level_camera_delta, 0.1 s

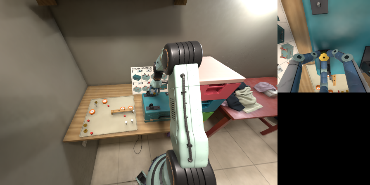R 141 572 592, 0 100 -1, -49 -1 -87, 21, tips 0 -18 146, 16 8 146, -16 11 146. Base. Camera 757, 0 69 72, 100 0 0

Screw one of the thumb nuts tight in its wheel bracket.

R500501500500549500485t500511495i484493492m514490493 B500500500
